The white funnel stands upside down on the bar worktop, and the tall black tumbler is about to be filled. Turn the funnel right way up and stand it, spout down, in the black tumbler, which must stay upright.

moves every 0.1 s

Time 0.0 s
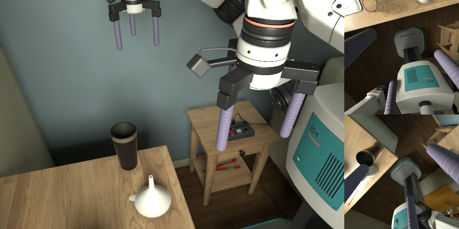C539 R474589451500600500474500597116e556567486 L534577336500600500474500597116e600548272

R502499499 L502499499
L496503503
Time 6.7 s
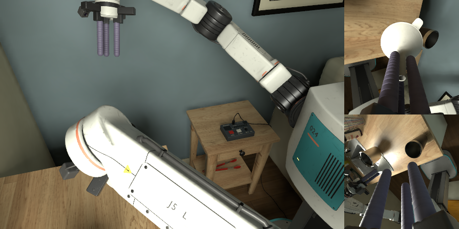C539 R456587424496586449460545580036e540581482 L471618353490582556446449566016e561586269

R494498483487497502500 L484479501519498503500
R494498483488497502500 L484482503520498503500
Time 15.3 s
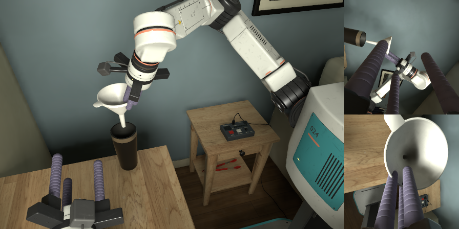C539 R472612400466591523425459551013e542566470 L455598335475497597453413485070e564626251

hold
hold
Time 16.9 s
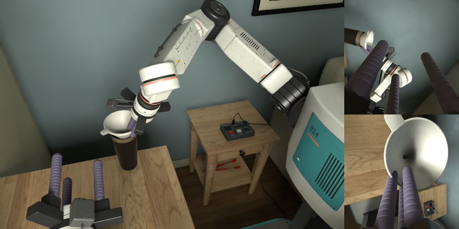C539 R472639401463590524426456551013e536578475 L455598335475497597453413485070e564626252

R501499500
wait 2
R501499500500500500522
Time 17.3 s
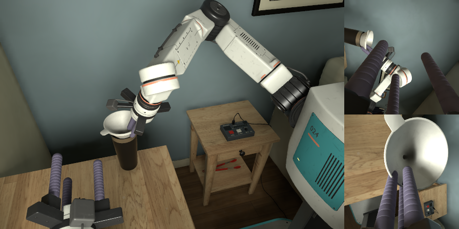C539 R472639401463590524426456551013e536578475 L455598335475497597453413485070e564626252

R501500500
hold
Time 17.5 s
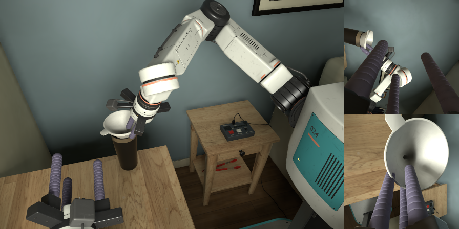C539 R471639401463590524426456551033e536578475 L455598335475497597453413485070e564626252

hold
R501499501
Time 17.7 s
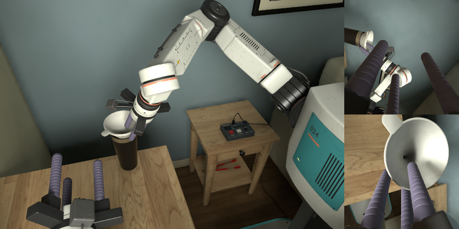C539 R471639401463590524426456551035e536578475 L455598335475497597453413485070e564626252

R501497501
R502493500
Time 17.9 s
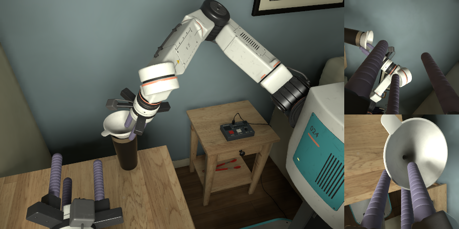C539 R471638401463590524426456551035e536578475 L455598335475497597453413485070e564626252

R503487498
R506477496
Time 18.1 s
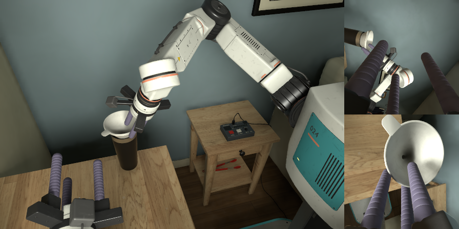C539 R472635400463590524426456551035e537577475 L455598335475497597453413485070e564626252

R510468495500500500534
R514458492
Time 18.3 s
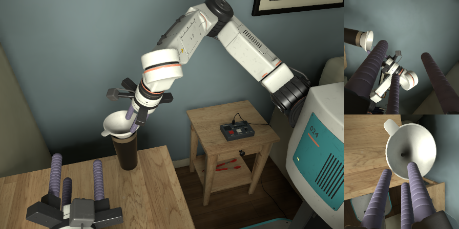C539 R474628399463590524426456551035e538574474 L455598335475497597453413485070e564626252

R516453490
R515454491
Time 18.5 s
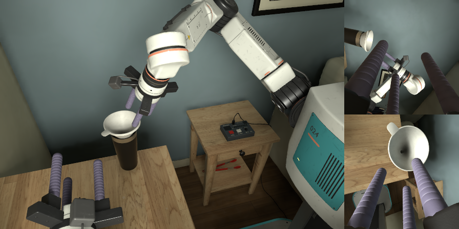C539 R477617397463590524426456551067e541569472 L455598335475497597453413485070e564626252

R513460492
R510467494
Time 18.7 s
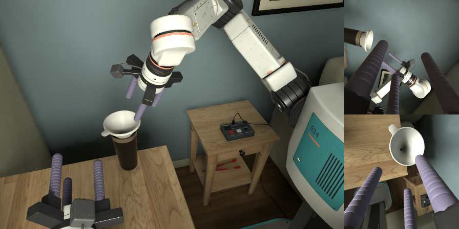C539 R480609395463590524426456551069e543565470 L455598335475497597453413485070e564626252

R508475496 L501499501
R505487498
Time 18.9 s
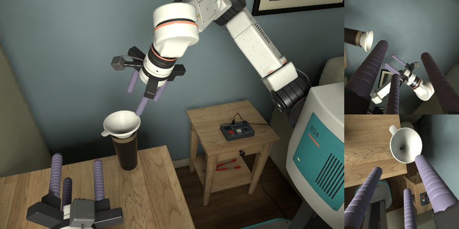C539 R481604394463590524426456551069e545562468 L455598335475497597453413485070e564626252

R502496500
R501499501
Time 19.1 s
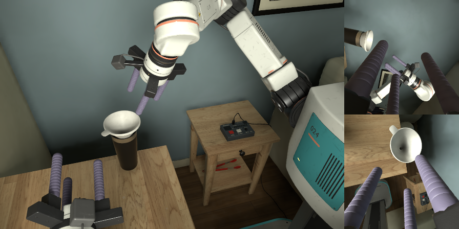C539 R481604394463590524426456551069e545561468 L455598335475497597453413485070e564626252

hold
hold
